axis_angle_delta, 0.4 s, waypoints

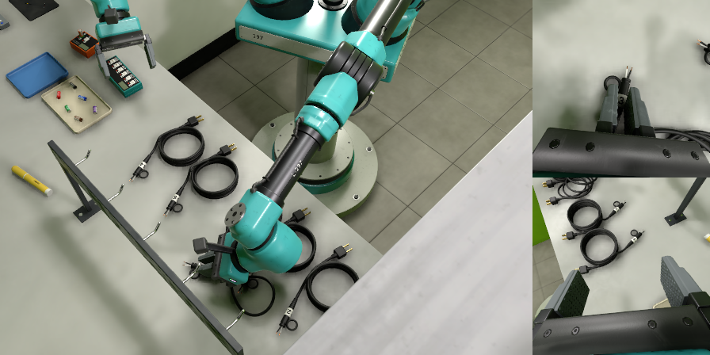R 568 -299 178, 59 53 -61, 72 -68 11, 94. L 882 33 24, 20 -71 -67, -96 -28 1, 13. Camera 1260 330 1067, -50 -22 -84, -38 92 -1

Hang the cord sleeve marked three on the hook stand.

left position: 0.0 -0.1 1.7; rotation: -0.33 0.71 0.62 0.1; gripper: 0.0
